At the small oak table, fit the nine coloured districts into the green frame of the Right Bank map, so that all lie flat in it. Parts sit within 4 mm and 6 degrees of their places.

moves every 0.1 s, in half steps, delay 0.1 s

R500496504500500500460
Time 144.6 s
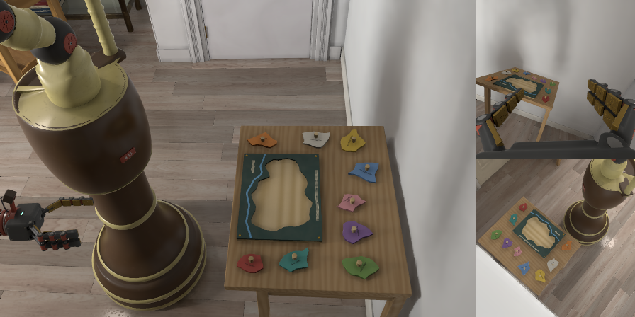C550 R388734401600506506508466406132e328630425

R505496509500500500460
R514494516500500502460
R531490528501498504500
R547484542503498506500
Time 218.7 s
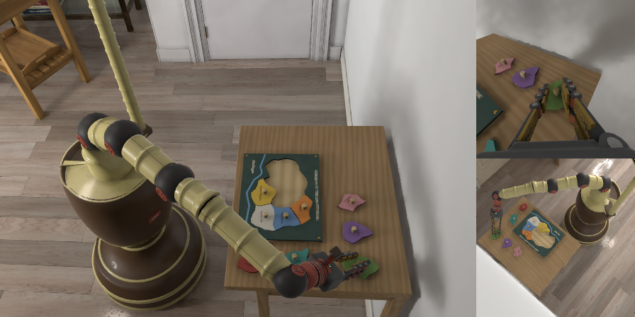C550 R561801402570555545554500416021e434753442

R496496501
hold
hold
hold
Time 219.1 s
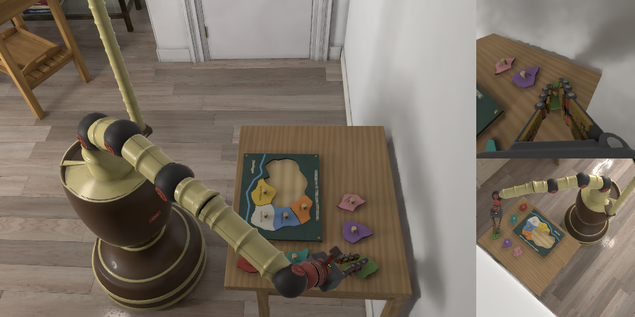C550 R561801402570555545554500416013e434753442

hold
hold
hold
R496486501
R496476501
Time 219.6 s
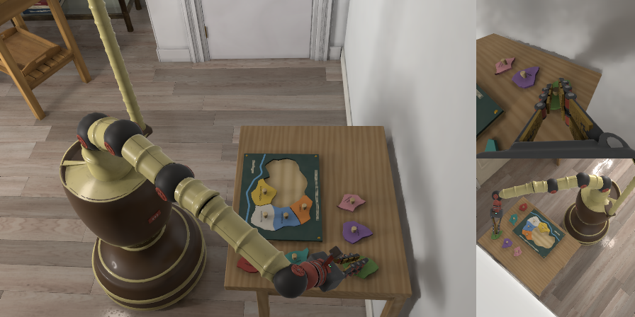C550 R561801402570555545554500416013e434753442

R496456501
R496446503
R496444503
R496458503
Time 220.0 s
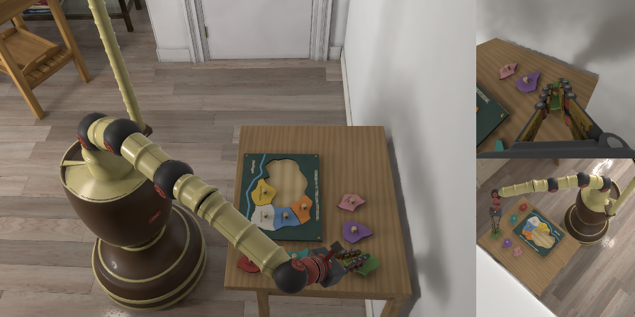C550 R561792402570555545554500416013e434749443

R496478501
hold
hold
hold
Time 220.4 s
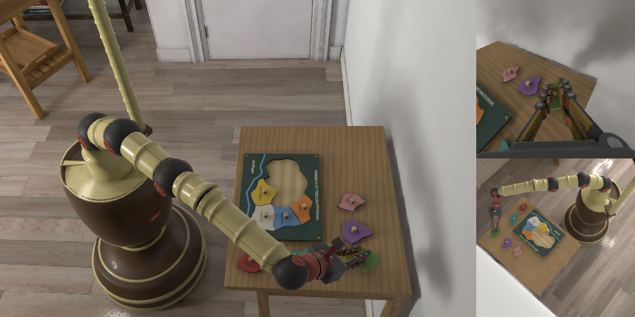C550 R561790402570555545554500416013e434748442

R493492505500504500500
R491494509500510500500
R486494516500518500500
R481494522500524500500
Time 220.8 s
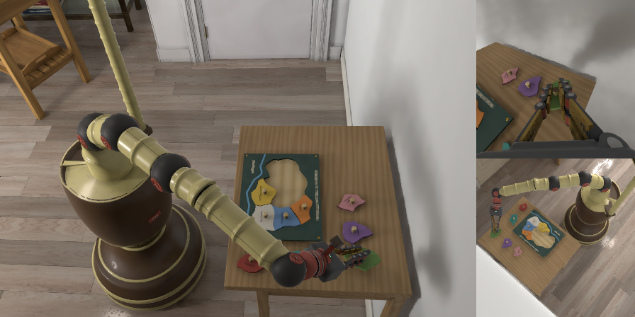C550 R560790404574555539546500411013e431741446

R476494527498530502500
R476494531498536502500
R475496535500538502500
R474496533500540502500
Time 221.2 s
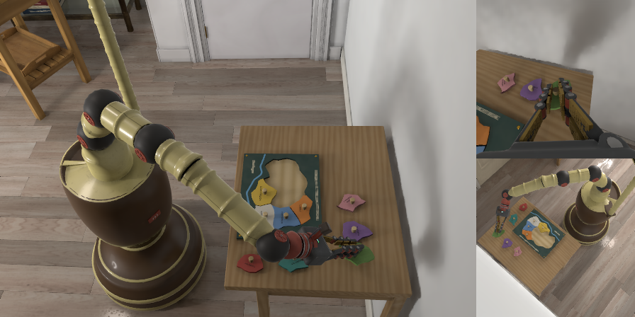C550 R556789409581555521525500403013e422723460

R474496533500540500500
R474496533500540500500
R474496533500538500500
R474496531500540502500
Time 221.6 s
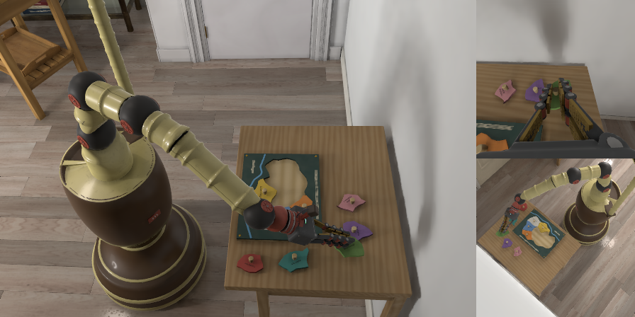C550 R551789417584554495494500400013e413713474

R474496531500540502500
R476494533500540500500
R476494533500540500500
R474496533500540500500
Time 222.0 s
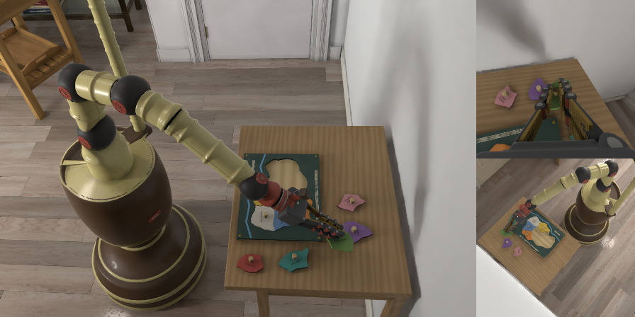C550 R546789423579554472466500406013e408706486

R474496533500540500500e499478542
R473496535500540500500e503488541
R473496535500540502500
R475494535500540502500
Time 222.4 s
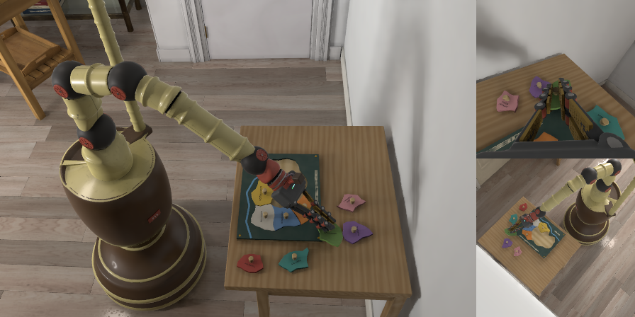C550 R541789429570554453444500417013e406703495

R476492533500540500500
R476494533500540500500
R476494533498540500500
R478494534498540500500
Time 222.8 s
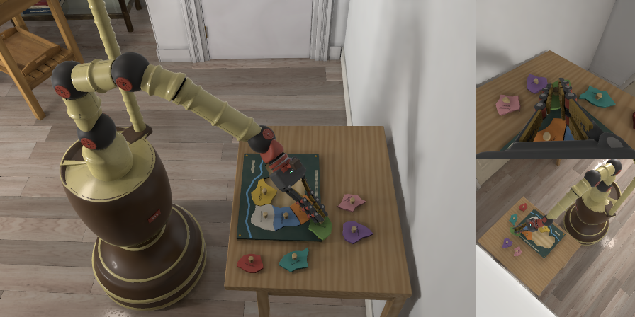C550 R536789436554555436423500436013e409702502

R478494534500540500500
R478494534500540500500
R476494533500540500500
R476494533500542500500
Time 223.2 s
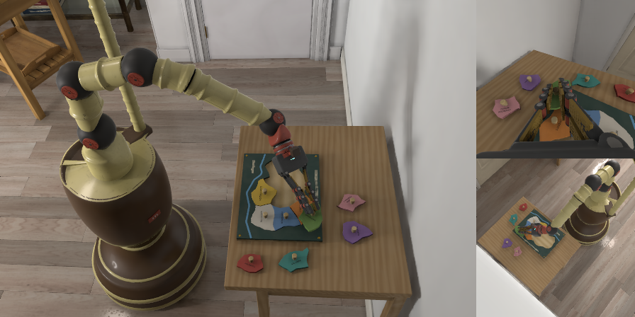C550 R530789444531555422407500463013e415703507

R478494534500542500500
R477494536500540500500
R475494535498540500500
R476494533498540500500
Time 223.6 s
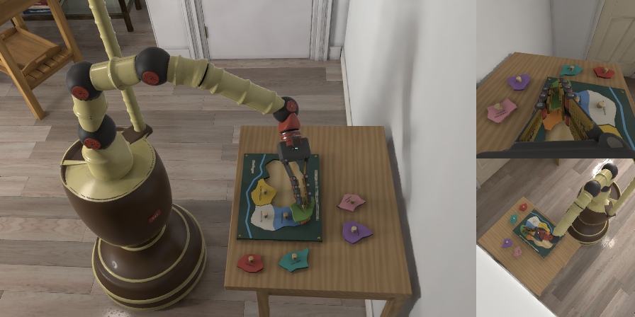C550 R526788450511555417401500487013e423707511

R478494534500540500500
R478496534500540500500
R478496534500542500500
R477496536498542498500
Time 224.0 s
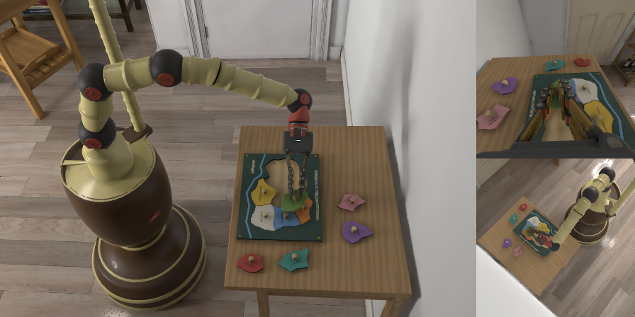C550 R521788457487555417401499516013e432713514

R478500534498540498500
R476508531498538500500
R481520524500530500500
R488530517500522500500
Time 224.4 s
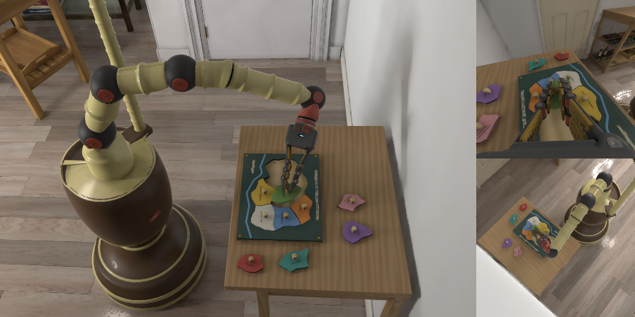C550 R516791464465554424409500542013e440720515

R495526507500512500500
R498516502
R498504500
R496500500500500498500
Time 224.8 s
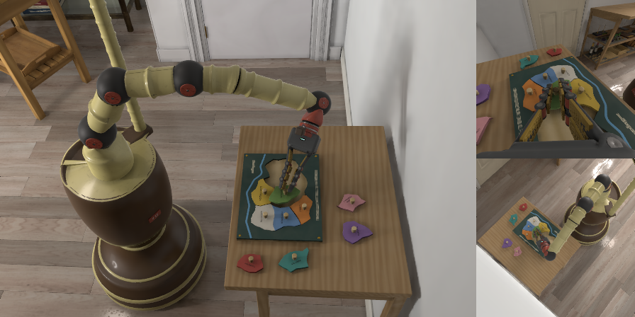C550 R516795465462554425411499545013e443723515

hold
hold
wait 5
R498496498
hold
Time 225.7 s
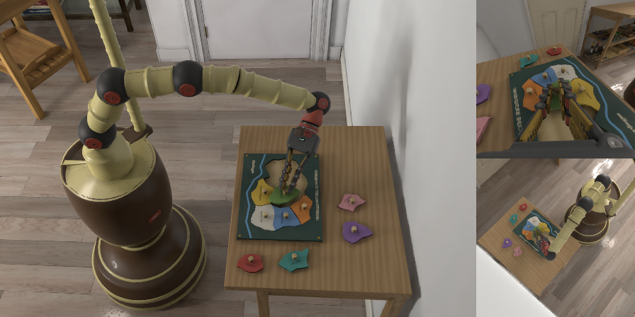C550 R516795465462554425411500545013e443723515

R498496498
hold
hold
R500500498500500498500
R504502499
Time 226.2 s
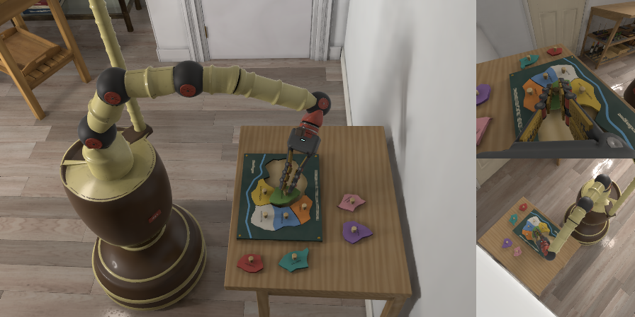C550 R517795465462555425411500545013e443723515

R504506499500500498500
R502508498500500498500
R500506500
R498504500
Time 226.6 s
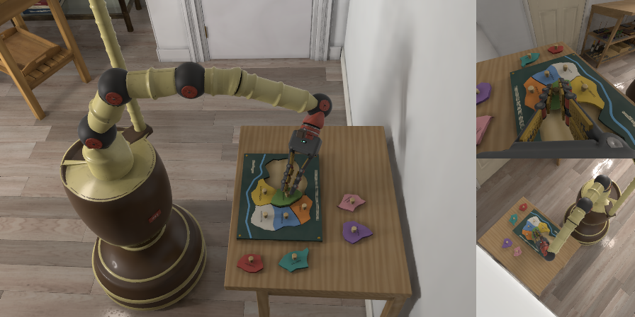C550 R518797464463555425411501545013e444725515

R498502500
R496504500
R496504500
R496502500
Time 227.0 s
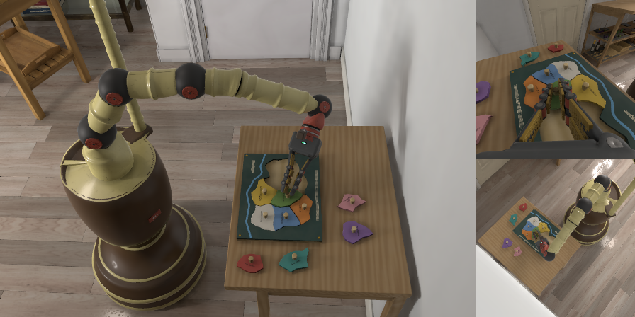C550 R518799464463555425411501545013e444726515

R496500498
hold
R494500497
R496500498
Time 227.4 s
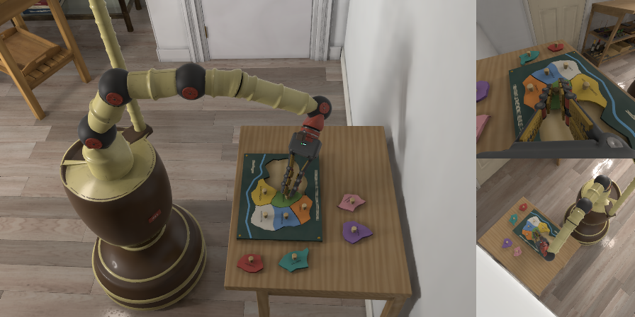C550 R518800464463555425411501545013e444726515

hold
R498498500
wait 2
R496498500500500498515
Re504522499
Re504526499
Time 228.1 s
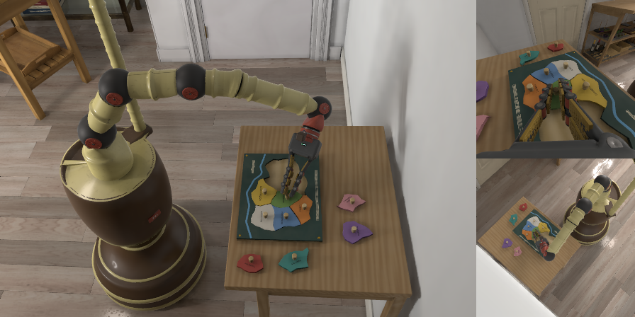C550 R517800464463555426411501545013e444726515

hold
hold
hold
hold
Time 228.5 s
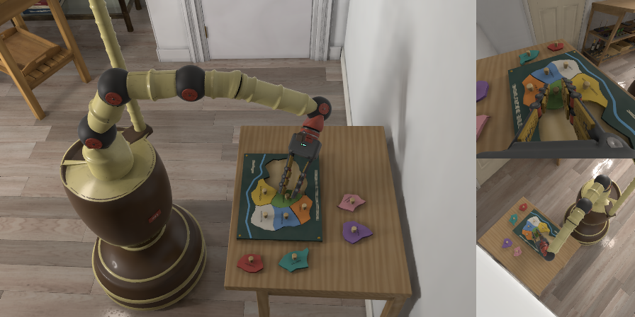C550 R517800464463555426411501546028e443727515

R498496500
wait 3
R496486500
R498472500
R508454499500496500500
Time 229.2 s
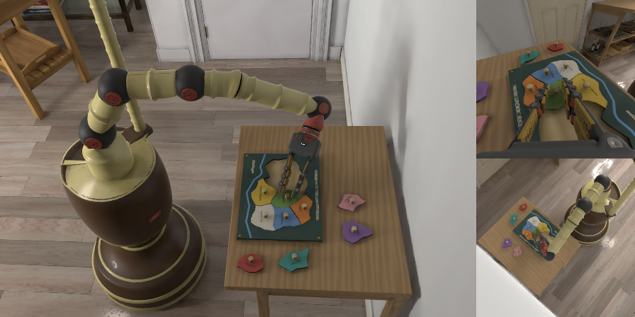C550 R518797464463555425411501545028e443726515

R524444499500490500540
R555454497500478500540
R583472494502468500540
R599488494502462500540
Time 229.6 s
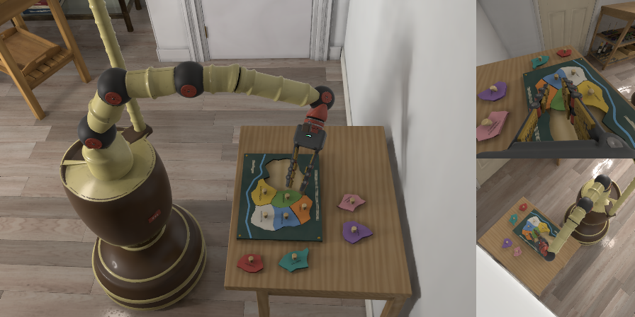C550 R531789463475556421405500530028e445725516

R604494493500460500540
R601498494500458500540
R599498494500458500540
R599498494500458498539
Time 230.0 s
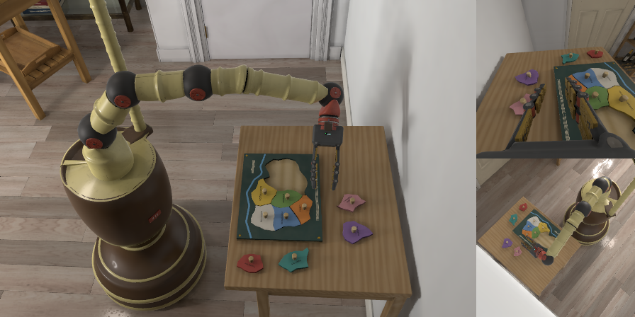C550 R550789462494556417400499506053e450730516

R595504496502462498500
R577510495502468498500
R553514496500476498500
R526512499
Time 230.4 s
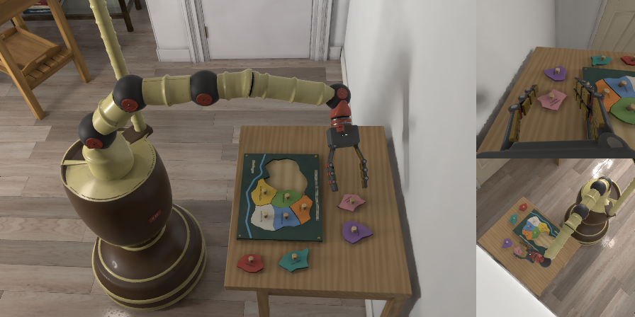C550 R566792461512557418401499485083e453734516

R508508501500492498500
hold
Re508522499
hold
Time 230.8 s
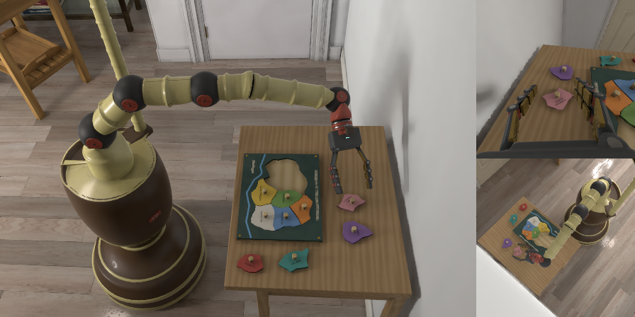C550 R567793461515557419402500482083e453735516

R498496500
hold
hold
hold
R494504497500500500460
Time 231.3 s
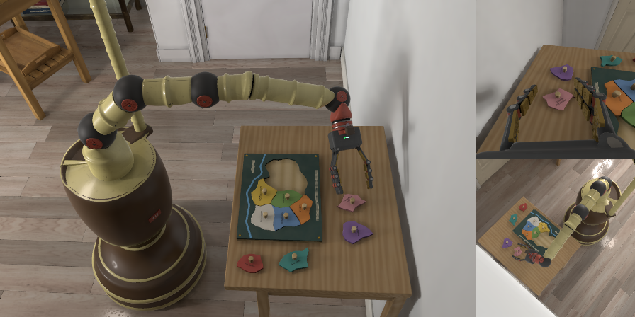C550 R568793461515557419402500482083e453735516

R495510493500500500460
R495522489500500500460
R495526489
R495528491500500500460
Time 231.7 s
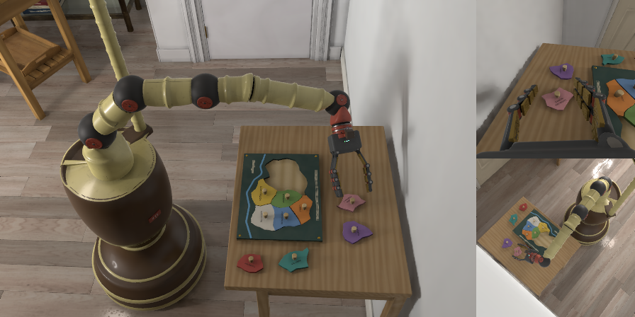C550 R567798459515557419402500482072e454737515

R495522495500500498460
R496512498500500498460
R496504500
hold
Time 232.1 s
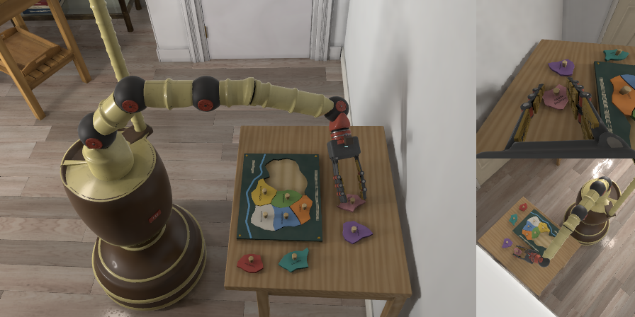C550 R567801459515557419402500482041e454738514

hold
R496496500500500500468
hold
hold
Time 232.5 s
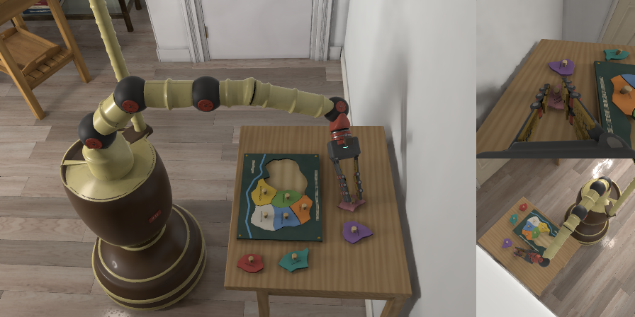C550 R567802459515557419402500482014e454738514

hold
hold
hold
hold
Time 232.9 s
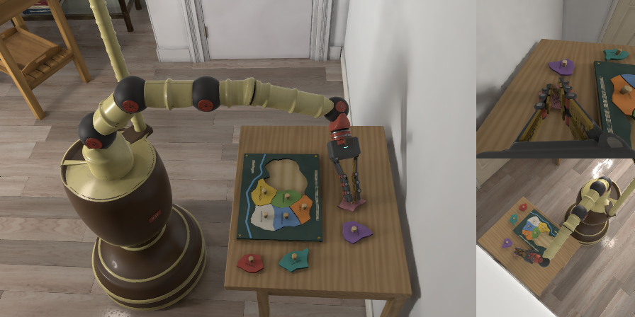C550 R567802459515557419402500482013e454738514

hold
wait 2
R496488500
R496476500
R496458500
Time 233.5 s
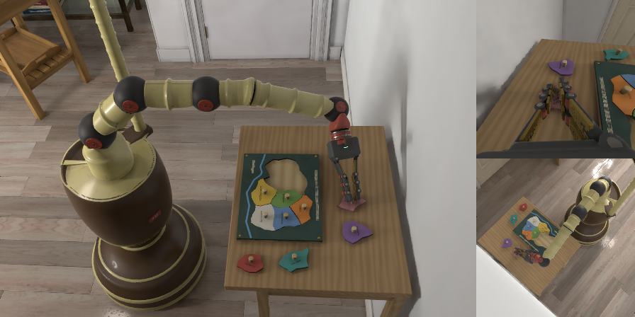C550 R567801459515557419402500482013e454737514

R496448501
R498448502
R498458500
hold
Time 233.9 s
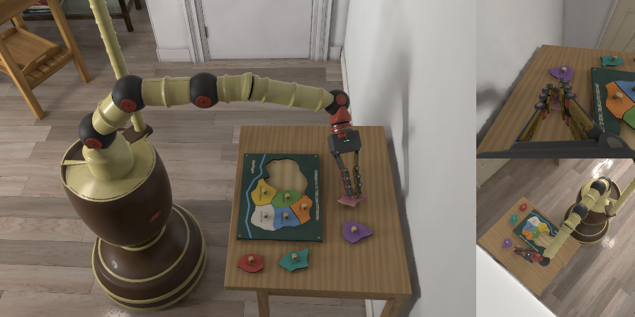C550 R567792459515557419402500482013e453733515

R496492500
R496496500
hold
hold
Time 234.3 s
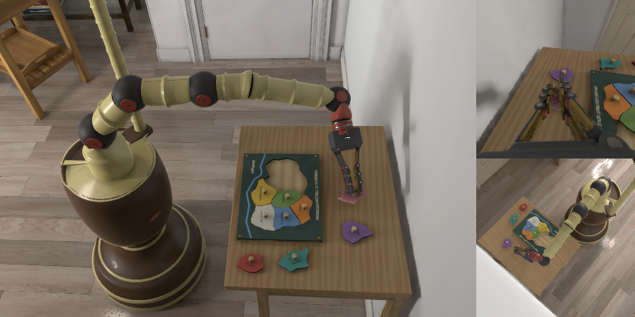C550 R567790459515557419402500482013e453733514

hold
R487496504500496500500
R476494511500492500500
R459492523500486500500
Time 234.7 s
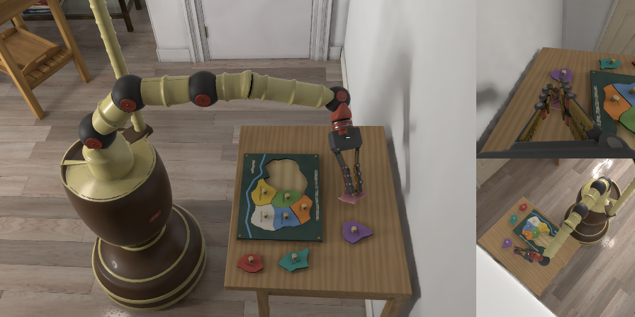C550 R566791460517557419402500479013e450730515

R444490531500480500500
R431492540500472500500
R422492545502470500500
R413494550502468500500
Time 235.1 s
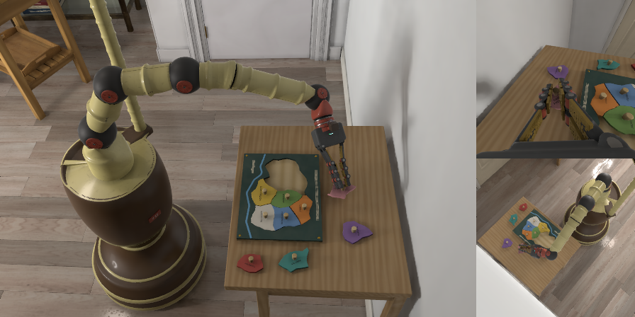C550 R553790468532556423408501462013e432714517

R407494553502464502500
R405494555502462502500
R402492556502462502500
R402494556502462502500
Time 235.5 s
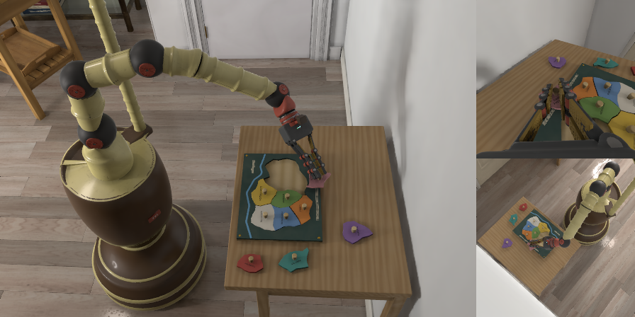C550 R536789478549556433419501441013e406700518

R404496557502462502500
R407500555502462502500
R409506553500464502500
R424516543500470502500
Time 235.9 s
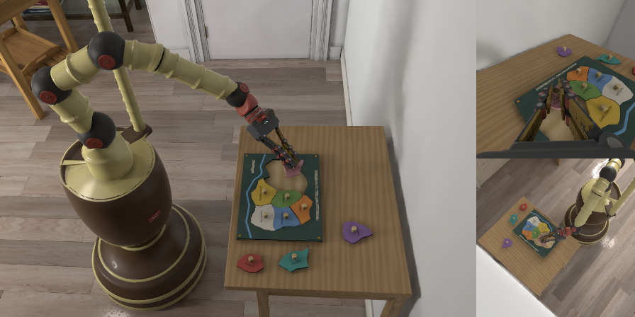C550 R514790491567556451441500420013e381694516

R448526530500480502500
R476526515502490502500
R491516505
R498504500
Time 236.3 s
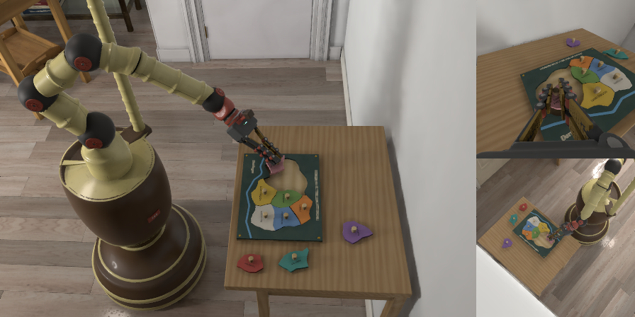C550 R507795495570557458449500414013e374696516

hold
hold
hold
hold
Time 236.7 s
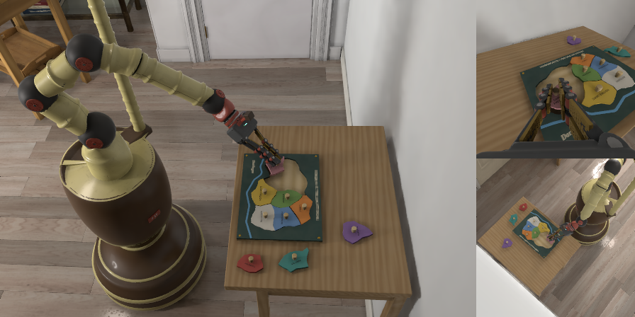C550 R507796495570557458449500414013e374696516

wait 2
R496498501
R494500503502500498500
R492502503
R494504501
R496506501
